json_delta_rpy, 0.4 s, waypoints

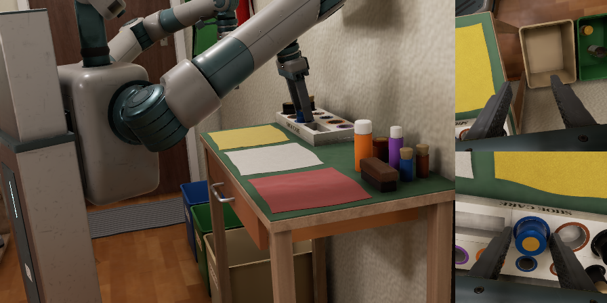R 625 -44 833, 19 -8 -98, 36 93 0, 58. L 571 232 907, 0 0 -100, 36 93 0, 60. Base. Camera -380 -1206 1176, 51 81 -27, 83 -55 -9

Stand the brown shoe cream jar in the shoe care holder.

{"right": {"position": {"x": -5.7, "y": -29.5, "z": 39.0}, "rotation": {"roll": 0.4, "pitch": -0.1, "yaw": 0.5}}, "left": {"position": {"x": -0.1, "y": 0.1, "z": 0.0}, "rotation": {"roll": 0.1, "pitch": 0.0, "yaw": 0.0}}}
